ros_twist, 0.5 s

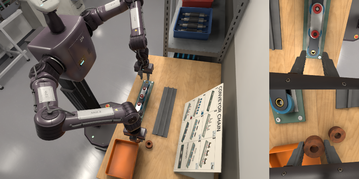R 509 -283 70, 1 0 -100, 100 1 1, 41. L 449 96 132, 0 0 -100, -100 -1 0, 34. Base. Camera 692 -545 944, -28 53 -80, 94 31 -12

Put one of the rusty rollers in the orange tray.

right_twist: {linear: {x: -0.088, y: -0.191, z: -0.002}, angular: {x: 0.00, y: 0.00, z: 0.00}}
right_gripper: {position: 0.031}
left_twist: {linear: {x: 0.000, y: -0.002, z: 0.000}, angular: {x: 0.00, y: 0.00, z: 0.00}}
left_gripper: {position: 0.034}
cmd_vel: {linear: {x: 0.000, y: 0.000}, angular: {z: 0.000}}
